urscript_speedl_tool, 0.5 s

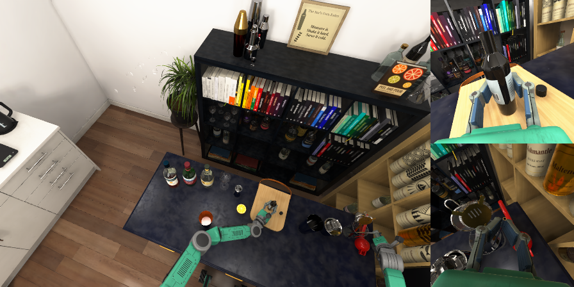R 898 1177 193, 44 63 64, 56 37 -74, 5. L 390 1299 383, 68 9 73, 73 0 -68, 29. Base. Camera 1370, 1 84 55, 100 -2 0

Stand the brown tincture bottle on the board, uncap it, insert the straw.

speedl(in_tool([0.141, 0.000, -0.090, 0.00, 0.00, 0.00]), a=5) # right
rq_move(255) # right
speedl(in_tool([0.000, 0.000, 0.000, 0.00, 0.00, 0.00]), a=5) # left
rq_move(255) # left
set_base([0.000, 0.000, 0.000])
